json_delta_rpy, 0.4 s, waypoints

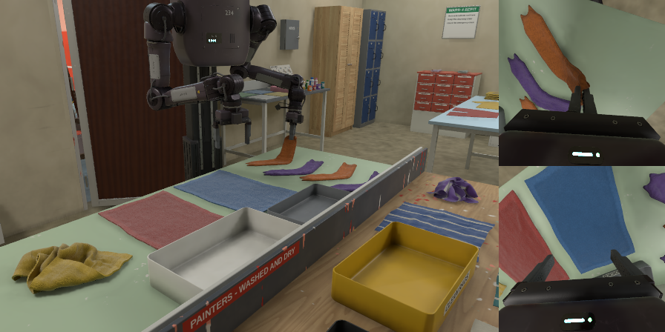R 368 -75 210, 0 0 -100, 0 100 0, 110. L 69 400 106, 15 -20 -97, -56 79 -25, 4. Base. Camera 1564 -671 562, -83 46 -31, 49 87 0

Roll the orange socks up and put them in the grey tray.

{"right": {"position": {"x": -0.3, "y": 0.4, "z": 0.3}, "rotation": {"roll": 0.1, "pitch": -0.1, "yaw": 0.0}}, "left": {"position": {"x": 32.9, "y": 2.0, "z": 68.7}, "rotation": {"roll": -6.1, "pitch": -7.1, "yaw": 1.0}}}
